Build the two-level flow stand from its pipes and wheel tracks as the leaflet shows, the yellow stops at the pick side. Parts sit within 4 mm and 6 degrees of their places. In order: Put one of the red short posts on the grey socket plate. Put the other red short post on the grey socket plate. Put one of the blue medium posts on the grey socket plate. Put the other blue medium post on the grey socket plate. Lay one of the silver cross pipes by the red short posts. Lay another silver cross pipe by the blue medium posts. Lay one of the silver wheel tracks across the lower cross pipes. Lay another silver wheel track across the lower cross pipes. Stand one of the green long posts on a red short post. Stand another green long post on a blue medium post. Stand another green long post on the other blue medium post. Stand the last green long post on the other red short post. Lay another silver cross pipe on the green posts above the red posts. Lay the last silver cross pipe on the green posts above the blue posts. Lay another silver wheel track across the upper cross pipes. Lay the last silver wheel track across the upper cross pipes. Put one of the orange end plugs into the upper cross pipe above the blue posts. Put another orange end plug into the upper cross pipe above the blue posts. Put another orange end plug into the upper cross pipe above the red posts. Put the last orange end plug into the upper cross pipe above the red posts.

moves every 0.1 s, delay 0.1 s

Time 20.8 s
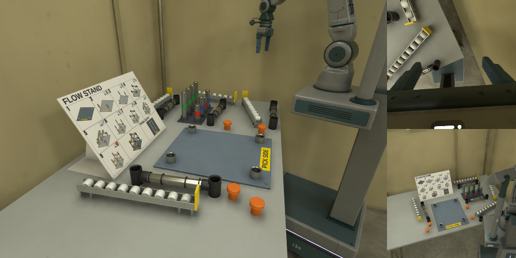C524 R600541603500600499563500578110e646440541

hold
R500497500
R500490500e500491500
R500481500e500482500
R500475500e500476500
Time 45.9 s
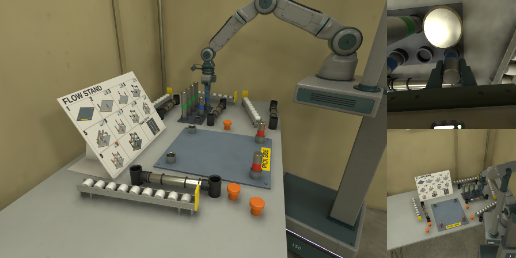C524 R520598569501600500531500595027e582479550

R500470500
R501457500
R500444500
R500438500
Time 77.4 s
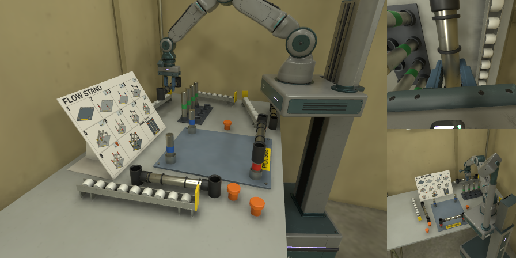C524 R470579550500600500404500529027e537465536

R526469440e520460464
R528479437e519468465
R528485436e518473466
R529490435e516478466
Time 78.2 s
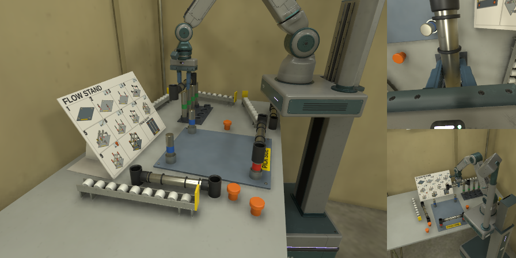C524 R492568500500600500405500531027e551444508

R529493435
R527493441
R523495448
R516496463
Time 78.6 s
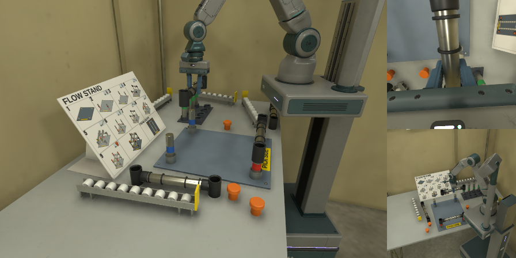C524 R502565476500600500405500531027e557440496

R511497476
R505498490
R502498497500501500500
R500499500
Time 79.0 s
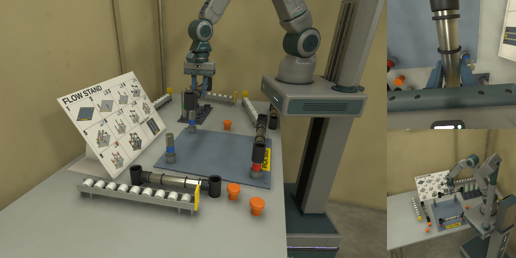C524 R505565470500600500405500531027e558440493

hold
hold
R495501498
R489504494
R479510487
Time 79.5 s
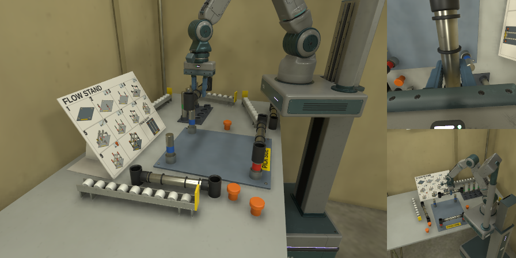C524 R504565469500600500405500531027e556441493

R471516482
R466525479
R467531480500499500500
R478531487
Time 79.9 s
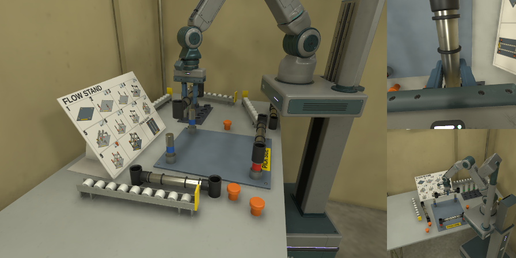C524 R492573462501600500405501531027e545452487

R489526494
R497520499
R499518500
R500518500
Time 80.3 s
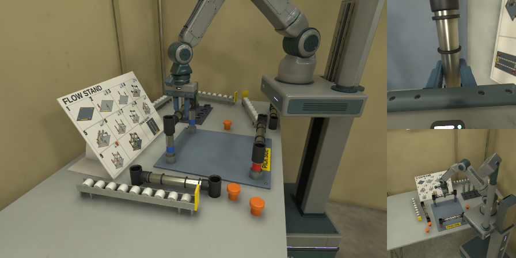C524 R488584459501600500405500531027e539459485

R501518500
R500514500
R500510500
R500504500
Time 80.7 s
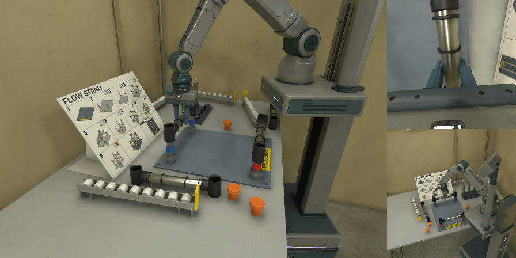C524 R488591459501600500405500531027e536463484

hold
hold
R500504501500500499527
hold
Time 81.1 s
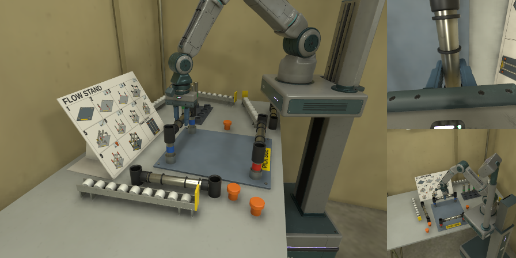C524 R488591459501600500405500531027e536463484

hold
hold
R501495500
R500489500
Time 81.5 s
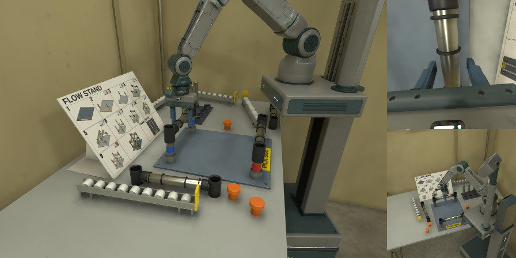C524 R488592459501600500405501531054e536464484

R500478500
R501467501
R505463509500504500500
R510468521500509500500
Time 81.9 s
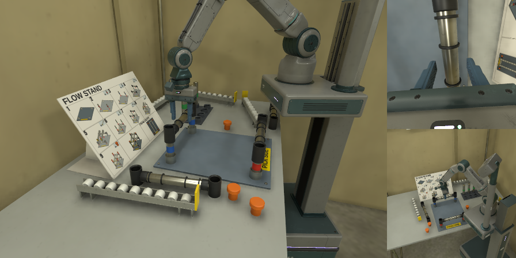C524 R488582460501600500405501531054e541456486

R517478538500514500496e522473516
R524488552500519500500
R528496561500523500500
R530502565500525500500
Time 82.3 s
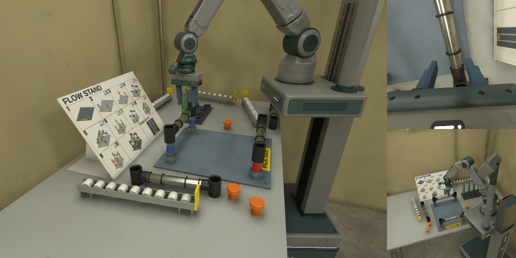C524 R496574476501600500414500551050e549446494

R530506566500525500500
R530508565500525500500
R530509565500525500500
R530509565500524500500
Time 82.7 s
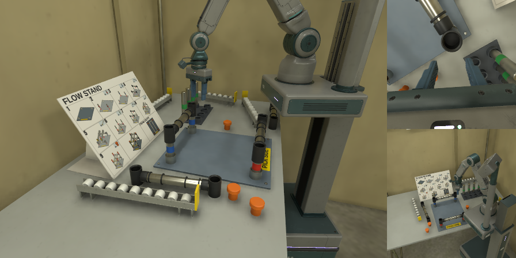C524 R508577501500600500436500577050e553442505

R530510565501524499500
R530510564501525499500
R530510564500525500500
R531509565500525500500
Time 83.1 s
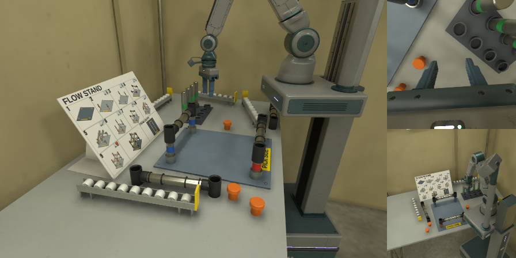C524 R520580527501600500466500594050e555442519

R530509566500524500500
R530509565501524500500
R530509565501525500500
R531509565500525500500
